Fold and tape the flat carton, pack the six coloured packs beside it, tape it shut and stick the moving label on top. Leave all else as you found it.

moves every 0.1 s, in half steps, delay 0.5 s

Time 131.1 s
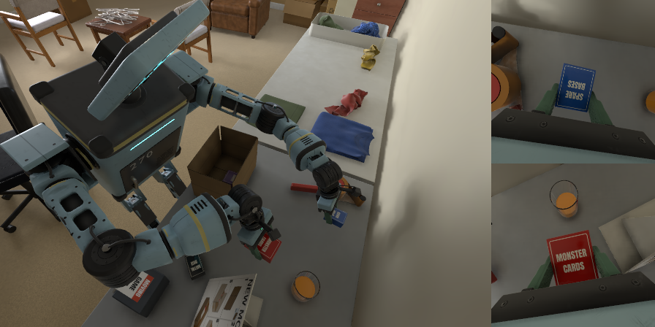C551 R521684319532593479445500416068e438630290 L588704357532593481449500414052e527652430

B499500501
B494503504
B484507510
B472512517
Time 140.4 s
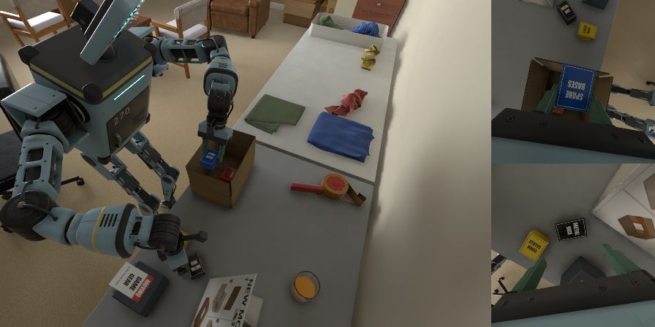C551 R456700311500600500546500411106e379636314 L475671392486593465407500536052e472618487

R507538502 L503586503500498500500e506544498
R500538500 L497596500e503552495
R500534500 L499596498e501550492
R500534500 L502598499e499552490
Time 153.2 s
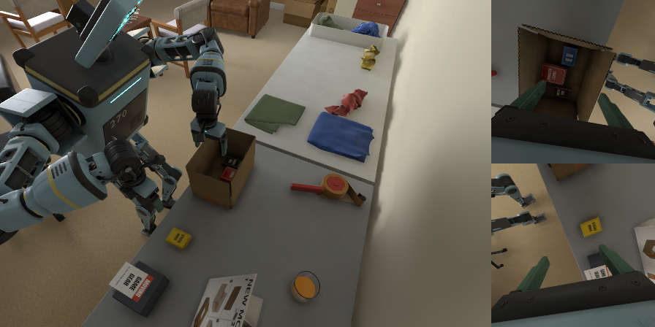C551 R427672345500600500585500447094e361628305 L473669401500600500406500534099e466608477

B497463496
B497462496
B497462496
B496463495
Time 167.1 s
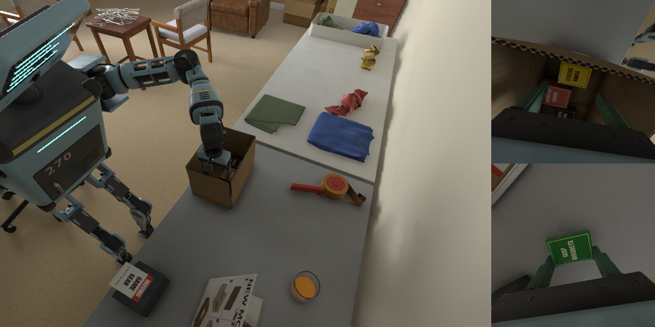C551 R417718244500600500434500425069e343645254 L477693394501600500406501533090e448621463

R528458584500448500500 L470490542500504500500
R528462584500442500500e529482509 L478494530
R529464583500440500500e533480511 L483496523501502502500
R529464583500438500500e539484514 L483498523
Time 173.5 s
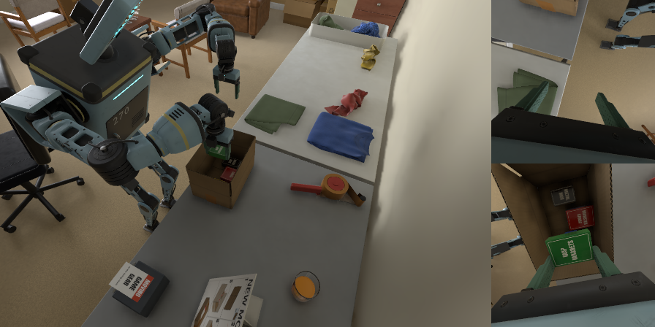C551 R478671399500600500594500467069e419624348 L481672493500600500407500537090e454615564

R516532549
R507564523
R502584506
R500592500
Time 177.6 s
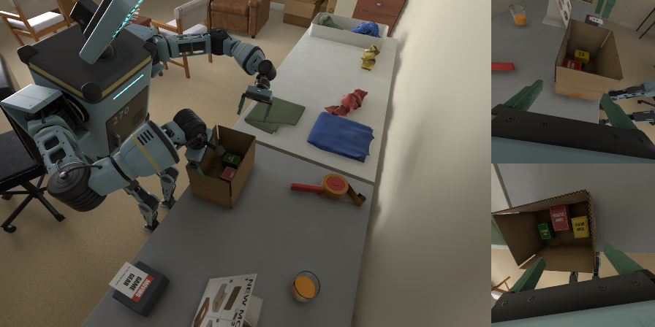C551 R468667387509597524468526409110e403627329 L511674454471558424406499535110e468634546

hold
hold
R505540509500498500500 L490524479e503504492
R512576516 L483548459500498500500e505512485
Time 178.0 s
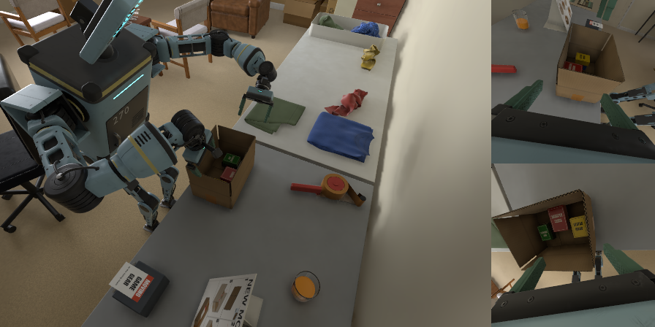C551 R468667387509597524467526409110e402627328 L511674454472557423406500534110e468636545

R510566518500498500500 L481554450
R509528516 L484542453500498500500
R506510519502500499500 L480534456
R508504525504500499500 L482528458
R514502535509500498500 L483520456
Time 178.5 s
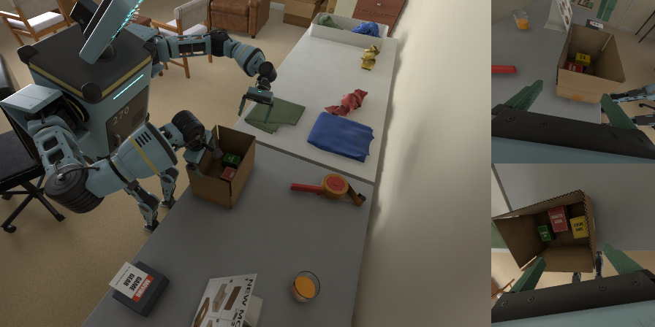C551 R469670388509597524467526409110e402628329 L511675453472557423406500534110e469636545

R517506544512500495500 L486514456e507502475
R516514547513500494500e513514512 L487516461e507502475
R516522547516498494500e510518512 L487522464e506508476
R515530542516498494500 L488528468
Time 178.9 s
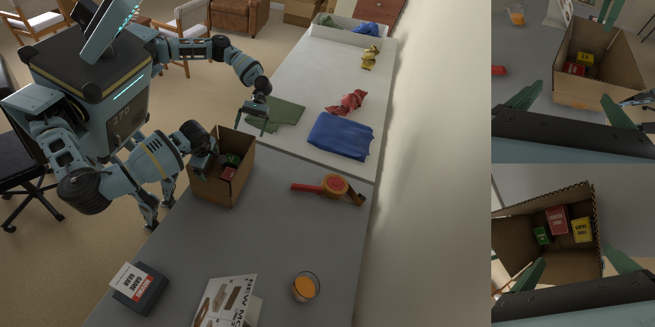C551 R471679392509596525468527409110e405633330 L507685442473557423406500533110e470640540

R513536536515500495500 L491534471
R511544531511500498500 L493542480
R508546525507500499500 L495544485
R506542516494500502500 L499532493
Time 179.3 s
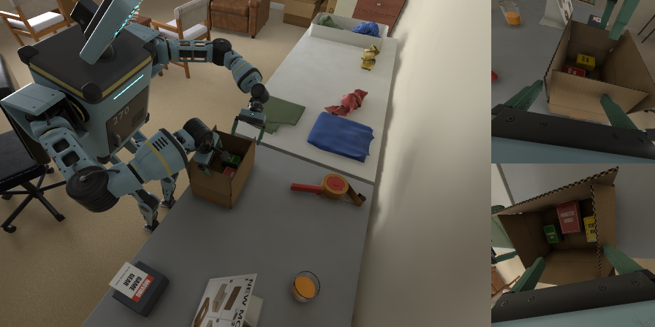C551 R474680400511594532468534411110e408635333 L504689433473557423406500533110e472642534

R504534510480500507500
R502528509472502511500 L503508503
R501528507472502511500
R501528507472500511500
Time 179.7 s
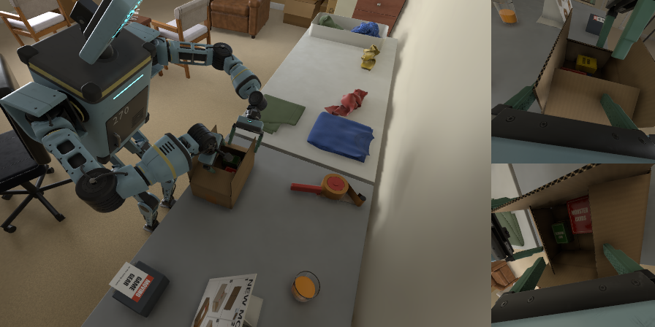C551 R476687408514590540470543415110e410640336 L501694427472557423406499533110e473645530

R501528507472500511500
R500526506471500512500
R500524503475500511500e528486547 L505500503500500497480
R500516503484500506500e516490528 L514476504
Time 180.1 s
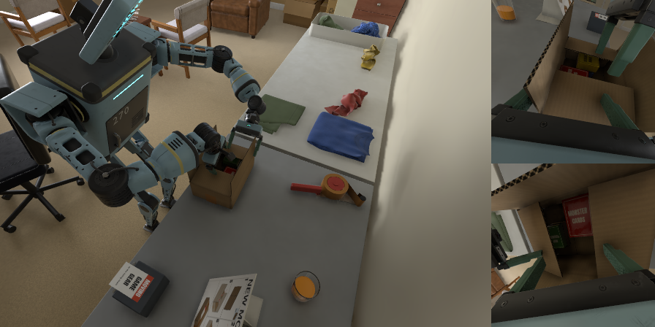C551 R477694410510595529469531410110e415640342 L501698426472557423406499533110e473647528

L527450503500500500460
L541454496500500500460
L550472488500500500460
L535490491500500500469
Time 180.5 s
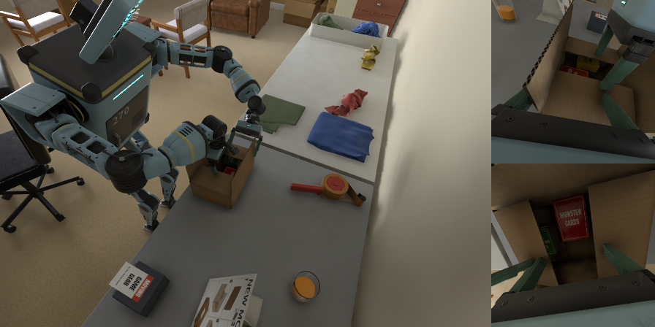C551 R478699411503600507467507406110e422638352 L501698426473557423406499533110e472647528

hold
hold
L500500500500500500470
hold
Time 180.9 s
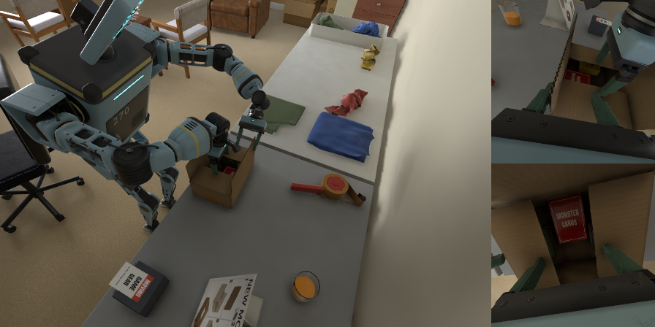C551 R478701412500600499467500405110e424636356 L506691426473557422406500533062e473644527

hold
hold
R500504497500502500500
hold
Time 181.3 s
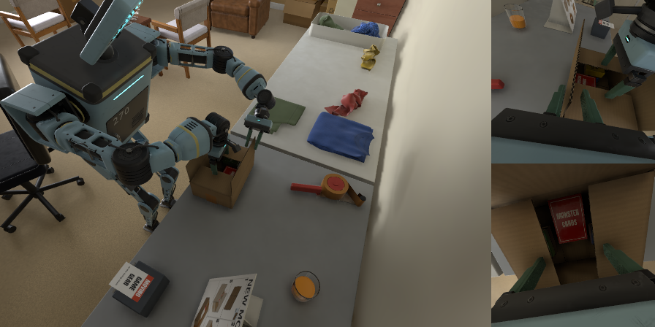C551 R478701412500600500467500405110e424636356 L511689425473557422406500533031e474644523

hold
L490502501497502487500
L484504503491500474500
L481504503488500468500
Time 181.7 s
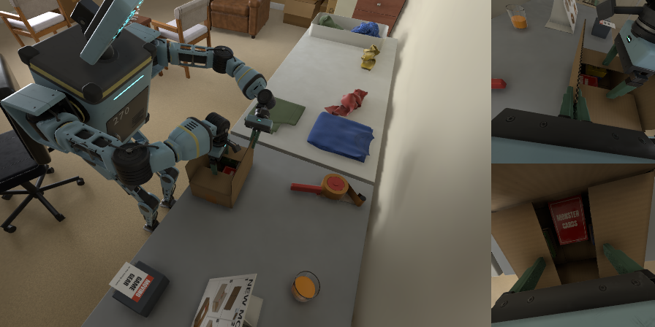C551 R478701412500600500467500405110e424637356 L512689425474557422405501532003e474644523

L481506503488500468500
L483506504487502466500
L483508504488502465500
L483508504488500465500
L484508503487500466500
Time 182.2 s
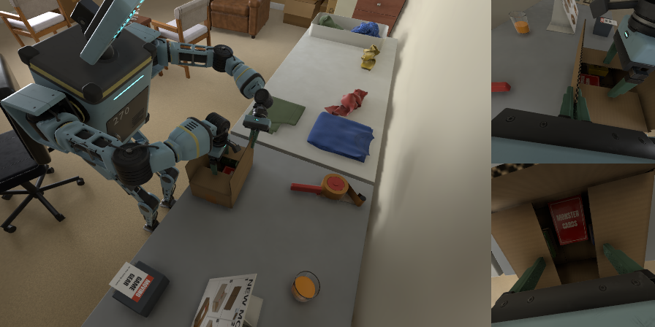C551 R478701412500600500467500406110e424637356 L510690426480557420406511532003e473645527

L484510503487500466500
L486510502487500466500e485514526
L486512502487500466500e486516523
L486512502487500464500
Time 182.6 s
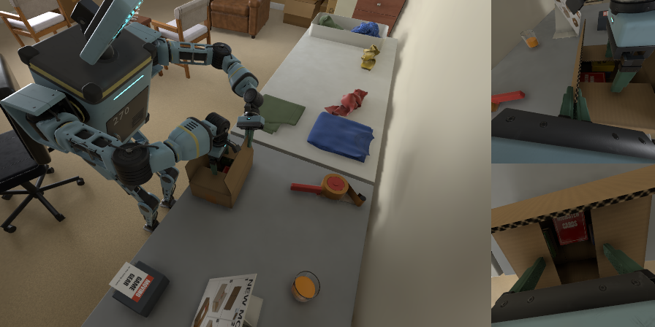C551 R478701412500600500467500406110e424637356 L507690427493553416412537530003e471647537

L489512502486500465500
L490512501487500466500
L492512499486500465500
L493514501486500465500
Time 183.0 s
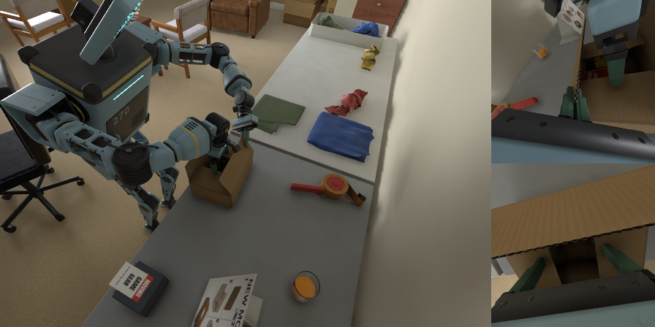C551 R478701412500600500467500406110e424636356 L504692428506546411424560526003e467650543

L493512501486500465500
R500494500500500500492 L494512502485498468500
R497458500 L497506503490498479500
R493416498500500500488 L498502501495498491500
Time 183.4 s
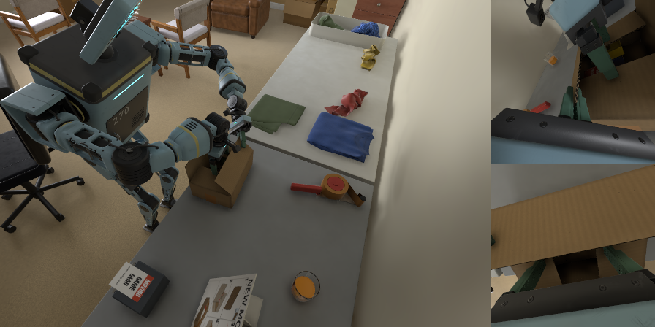C551 R478701412500600500467500406110e424637356 L502694429516535408443579520003e464656547

R489396496
R485402497501500502489e491444489
R470422502e488452486
R450442509500500500486 L500498500
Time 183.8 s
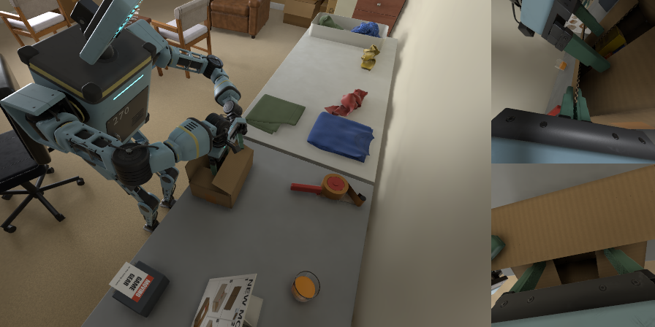C551 R478701412500600500467500406106e424636356 L500697429522523405464592514003e456671549

R425470517
R409492520500500500491
R415510521
R434524515
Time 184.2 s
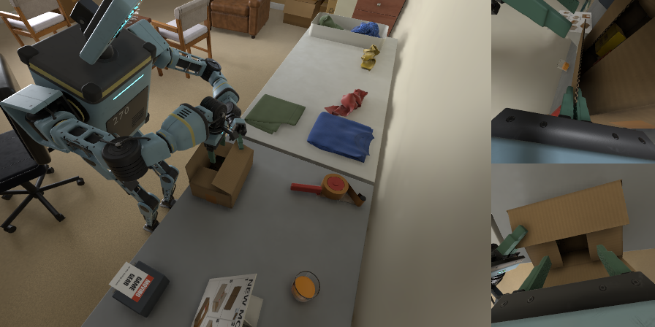C551 R475681411500600500467500406083e423626354 L500698429523521405467594512003e454674549

R468546506500500503500
R503558497e504524502 L499498498497500500500
R531544489 L500494497501500507500
R545520485 L502492496503500516500
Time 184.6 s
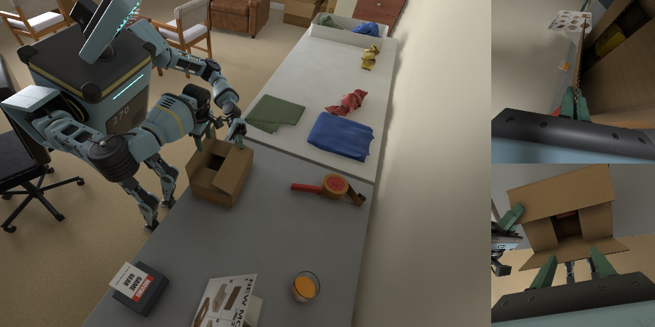C551 R460673414501600500467500406060e419622348 L500698429524521405467594512003e454674549

R550514481 L503488495507502523500e533442495
R551518480 L500486494509502529500
R550526481 L500486494510504533500
R547536481 L496486493510506536500
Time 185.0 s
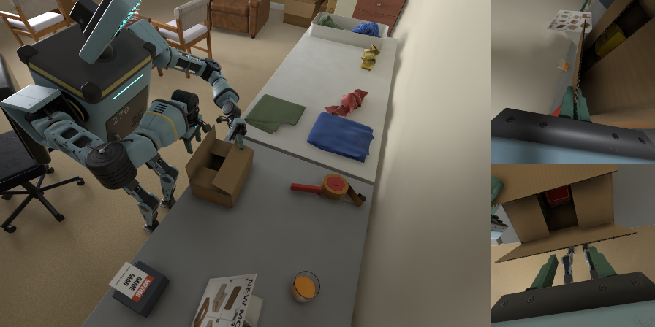C551 R453682415500600500467500406060e418626346 L500698429524521405467594512003e454674549

R539546484 L498488494512504535500
R532546488 L496488493510504533500
R518532493 L495492494506504522500
R507514496
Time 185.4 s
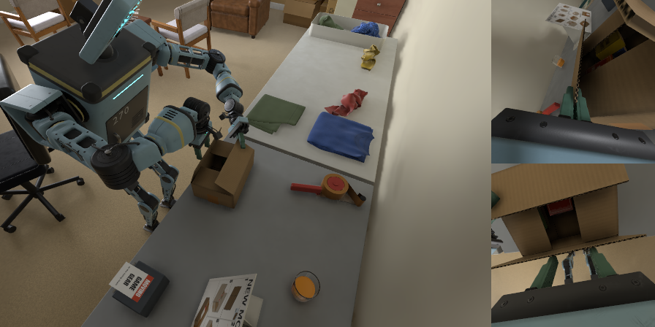C551 R462686412499600500468500405060e419628348 L503696429522530407452586516003e462659548

hold
hold
R485478505 L490498495500506503510
R468452512 L492498497501506507540
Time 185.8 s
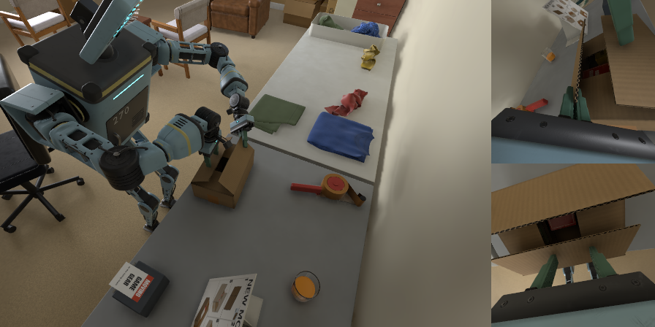C551 R470694409499600500467500406060e421633350 L504693428513542410432569523003e466651545

R455442518e491462487 L495492504503504516540
R452444518 L502484517507502520540
R456434517 L502466546506502516531e492470531
R465428509500498500503 L501454571504502510523
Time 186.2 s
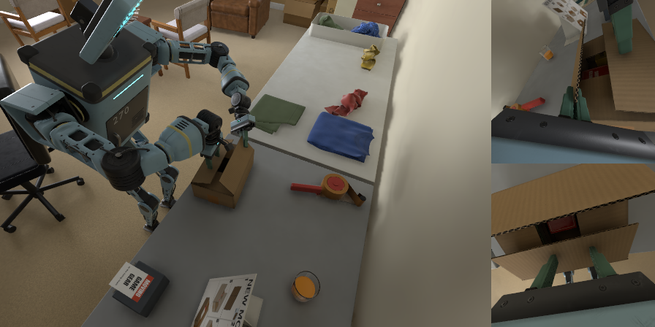C551 R471695409499600500467500406060e421634350 L505693428512543410430567523003e467650545

R483440483497486503500 L498456565
R498460452494472505505 L498466544501500502500
R514482422490460506500 L500476518501500502500
R524496405487452506500 L500480503
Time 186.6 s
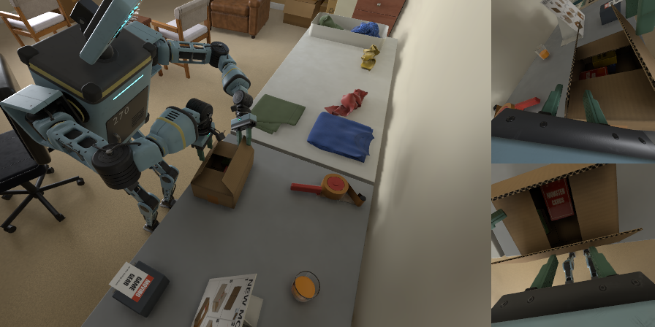C551 R462684412500600500467500406060e419627347 L504691430505546412424559526047e467649545

R527502406487448506500 L499484498
R523500411485444507500e483494480 L500486500
R521500421485440507500e484488485 L501490502
R519500428485440507503 L500492500
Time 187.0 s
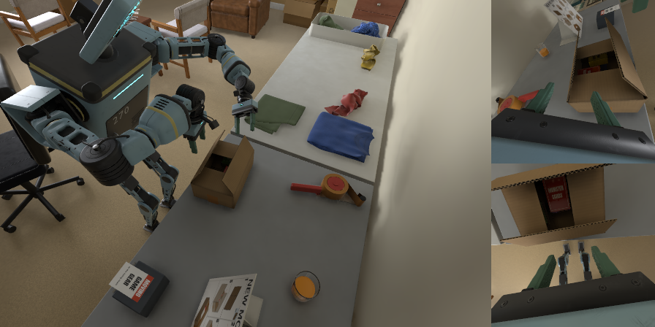C551 R458671408499600498477497403068e416621344 L504682443503548412421555527070e463644555

R519498430484440506500 L500492500
R521500432482438507500 L500494500
R521498432482438507500 L500490500
R521498432485440507500 L500490500
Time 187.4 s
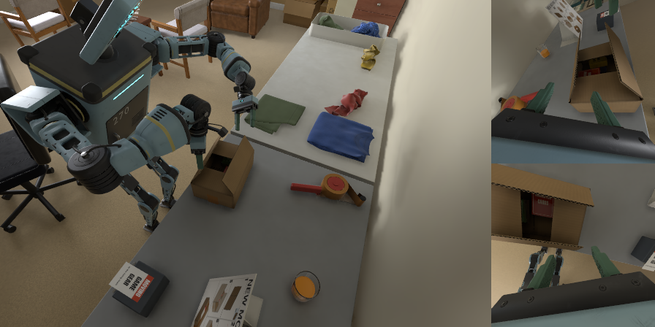C551 R464671388497599487516488402068e412621339 L504678443503548412421555527070e462642556

R522500431485440507500 L500492500
R522500431484440506500e479492481 L500492500
R522498434484438506500e475488480 L500492500
R520496435485438507500 L500492500
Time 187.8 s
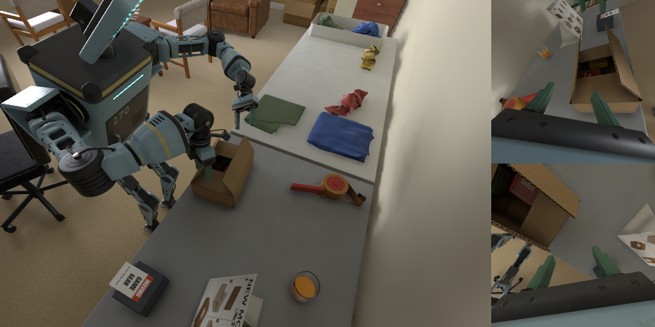C551 R468671373499597476558480421071e409619336 L504676443503548412421554528070e462641556

R522498434485440507500 L500492500
R523500435484440506500 L500492500
R523504435482438507500 L500490500
R521512439484440509500 L500490500
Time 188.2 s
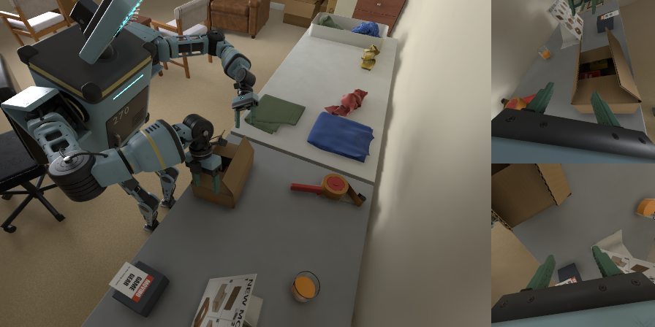C551 R473671358507594467588478458071e405619332 L504674443503548412421555527070e462640556

R518532447485442507500 L500490500
R516554457487444506500e475522480 L500490500
R513578463487446506500e480528483 L500488500e501488502
R512592468487448506500 L500488500
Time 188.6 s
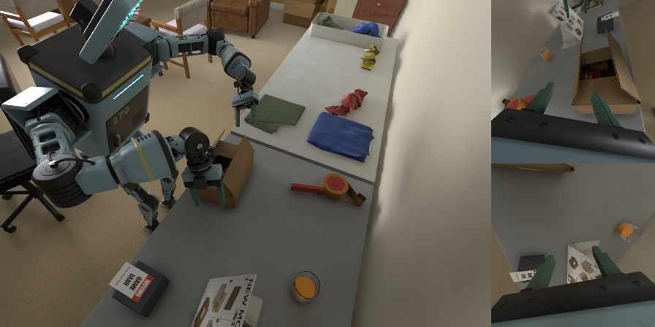C551 R478670344519591463598481504071e399618328 L504673443503548412421554527070e462640556

R512598471487448506500 L500486500
R510592475488452505500 L500488500
R505558485491470502500
R502520496 L500498500
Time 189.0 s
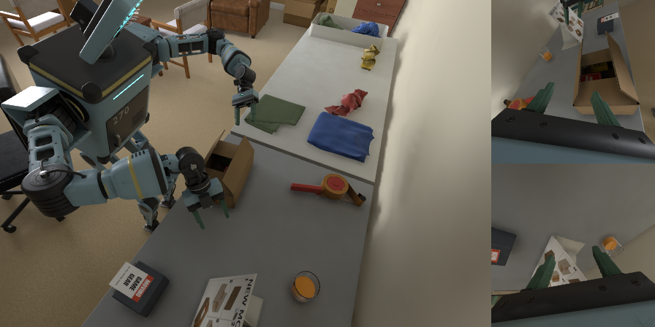C551 R482677332530588464588490547071e394622323 L504670443503548412421555527070e462639556

hold
hold
B500500501
B503499507
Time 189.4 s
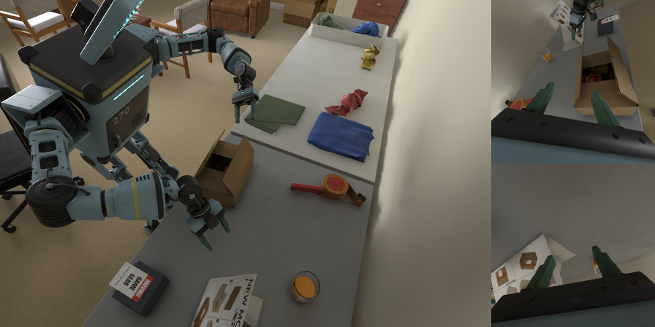C551 R485697326539587469564499577071e392631321 L504668443503548412421555527070e463637556

B508497520
B514495535
B520493548
B524492558
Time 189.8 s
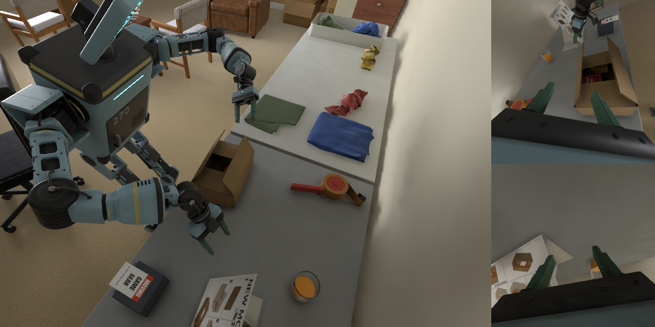C551 R485700325540586469560500580071e391632321 L504667443503548412421555527070e463637556

R502502499 B527492565
B529491571
B530491574
B529491573
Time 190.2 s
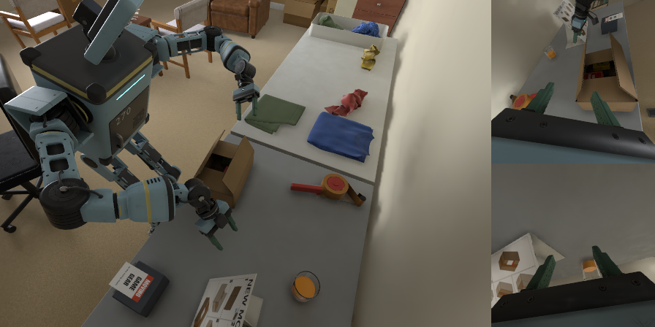C551 R495700331542586472556500583071e401632321 L507667449508548413419555523070e459637560

B528491568
B525492561
B521494552
B516495540
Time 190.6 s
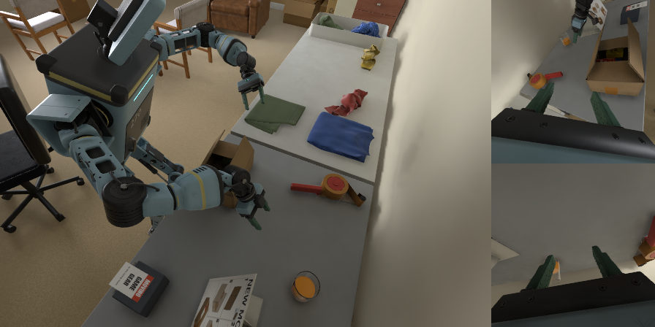C551 R526700352546586480539500592071e436632325 L515667471524548416417555507070e447637571

B511496527
B505498512
hold
hold
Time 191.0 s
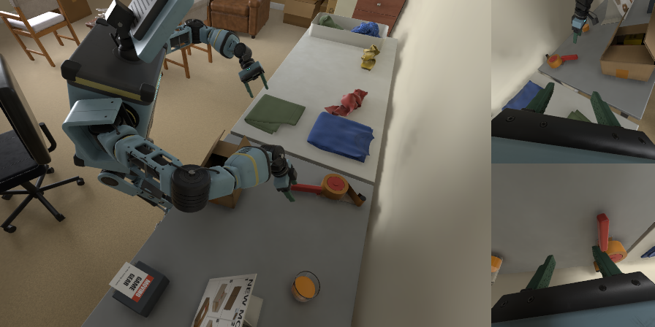C551 R555700382549587490519500598071e473632336 L520667496541548423417555490070e432637579

hold
hold
hold
hold
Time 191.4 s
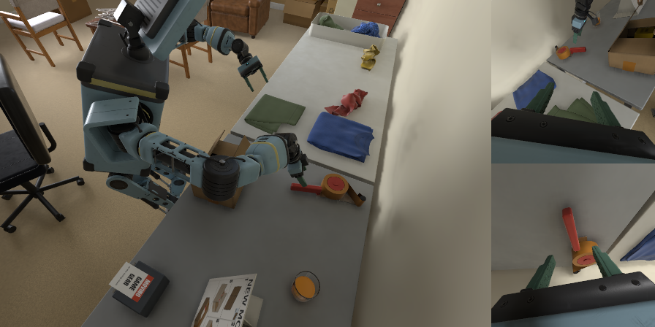C551 R565700396550587494511500599071e487632344 L520668507548548426418554482070e426637582

hold
R524528503500502500492
R548556503500502500486
R554566504500502500500
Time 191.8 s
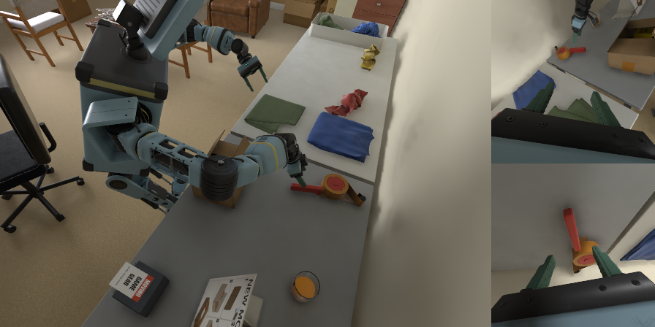C551 R564700396550586494511500599071e486632343 L520667506548548426418555483070e426637582

R549558502500502500496
R538552499
R530550495499500498495
R527548495
